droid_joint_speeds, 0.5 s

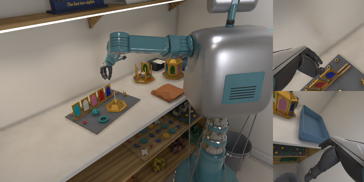R joints 10 25 -5 139 18 -101 23, 399 -253 142, 0 0 -100, 100 0 0, 96, tips 15 -12 123, 21 106 124, 4 106 125. L joints 55 111 -77 107 55 -39 70, 331 646 166, 3 2 -100, -70 -72 -3, 12, tips 15 -33 124, 21 -60 125, 4 -60 125. Torso joints 349. Base. Camera -878 512 733, 87 -4 -50, -8 -100 -6

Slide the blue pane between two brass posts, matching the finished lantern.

[0.00, 0.00, 0.00, 0.00, 0.00, 0.00, 0.00, 0.00, 0.000, 0.000, 0.000, 0.000, 0.000, 0.000, 0.000, 0.000, 0.000, -0.01, -0.05, -0.11, -0.06, -0.12, 0.05, 0.16, 0.88, 0.000, 0.000, 0.000, 0.000, 0.000, 0.000, 0.000, 0.000, 0.000, 0.000, 0.000, 0.000, 0.000]
